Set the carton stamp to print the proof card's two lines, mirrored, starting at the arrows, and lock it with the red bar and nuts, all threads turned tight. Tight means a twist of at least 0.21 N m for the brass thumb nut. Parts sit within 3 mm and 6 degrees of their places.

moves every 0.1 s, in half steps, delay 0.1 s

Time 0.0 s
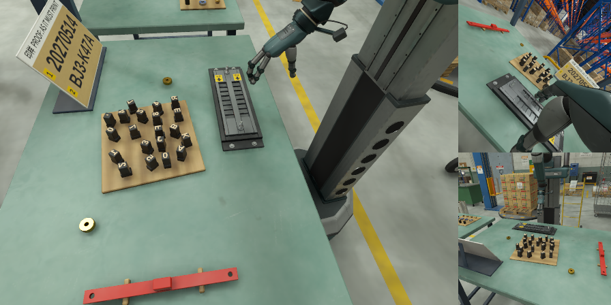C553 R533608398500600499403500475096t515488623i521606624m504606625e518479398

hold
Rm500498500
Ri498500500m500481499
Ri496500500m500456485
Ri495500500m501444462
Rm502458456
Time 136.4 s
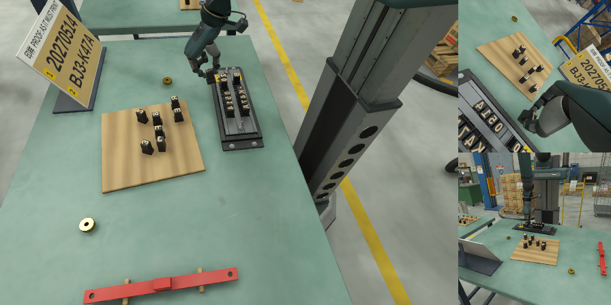C553 R491610403528595514408531476007t516531624i515562625m507544563e497463406

R529504512499506498500
R520510508499504498500
R514514504
R505516503
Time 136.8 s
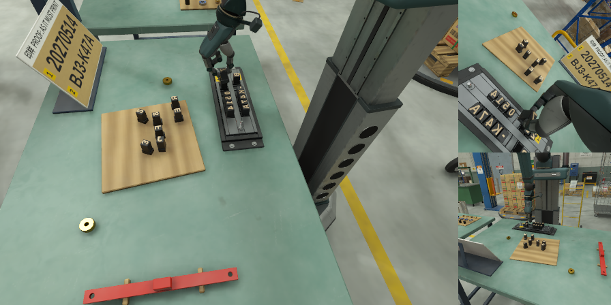C553 R499611405530595512407532481007t516531624i515562625m507544563e496465407

R501516502
R500512500
R500504500
hold
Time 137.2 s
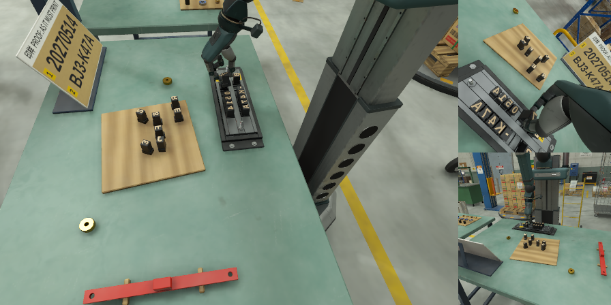C553 R500615406531594511407532481007t516531624i515562625m507544563e494469408

hold
R502518499499500503500
R502538499500500506500
R501542497
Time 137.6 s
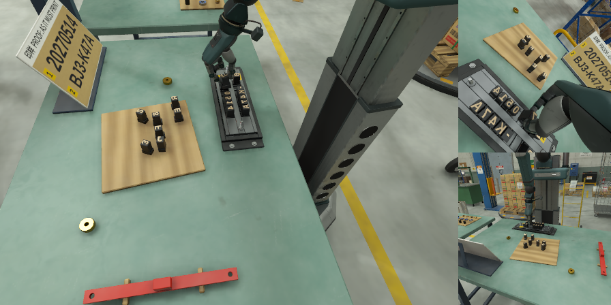C553 R500617405529595511407531481007t516531624i515562625m507544563e493471407

R501536496501498502500
R501526497
R502514499500500500500
R497506503500502500500
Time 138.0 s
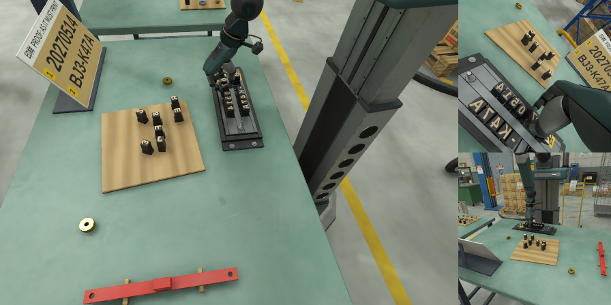C553 R500624405528595512407530480007t516531624i515562625m507544563e490480407

R494504506500502500500
R495506504
R500508500
R503508497
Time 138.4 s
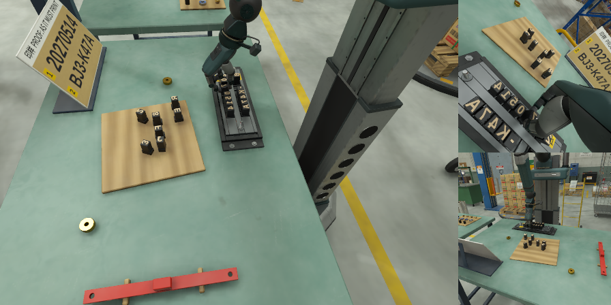C553 R500626406528595511406530481007t516531624i515562625m507544563e490481407

R505506496500498500500
R507506496
R509506495500498500500
hold
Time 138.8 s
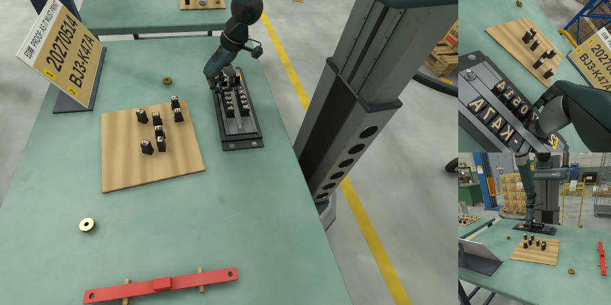C553 R501627405528595512407530480007t516531624i515562625m507544563e490482406

hold
hold
Rt500506498i501494498
R504500499t499500500i500500501
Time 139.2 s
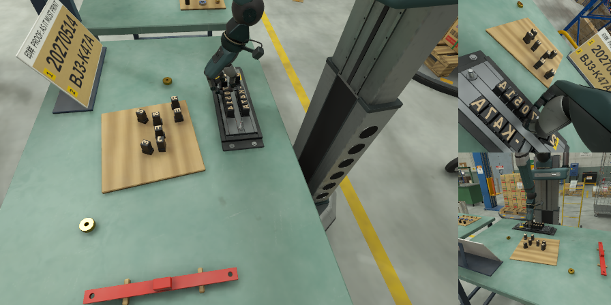C553 R501627405527595512407529480007t516531624i515562625m507544563e490483406

Rt500498500i500502500
Rt500496500i500504500
Rt500495500i500504499
hold
